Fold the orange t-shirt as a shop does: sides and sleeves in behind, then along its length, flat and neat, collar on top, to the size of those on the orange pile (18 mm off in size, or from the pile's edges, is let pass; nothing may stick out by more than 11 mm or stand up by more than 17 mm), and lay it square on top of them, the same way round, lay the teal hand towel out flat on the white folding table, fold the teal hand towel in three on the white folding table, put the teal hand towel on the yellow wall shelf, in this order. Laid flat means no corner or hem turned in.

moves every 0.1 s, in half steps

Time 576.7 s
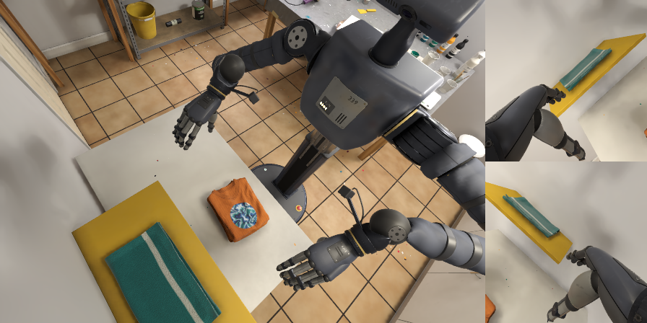C563 R486649336481595475441469425096t515488623i521606624m504606626r487607622l472604602e503660430 L555649251472595487585531542096t515512623i521394624m504394625r488393621l472396602e667601245

hold
hold
hold
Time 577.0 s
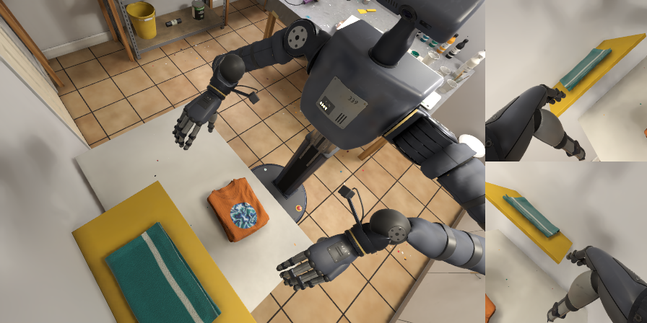C563 R486649336481595475441469425096t515488623i521606624m504606626r487607622l472604602e503660430 L555649251472595487585531542096t515512623i521394624m504394625r488393621l472396602e667601245

hold
hold
R500500500
done
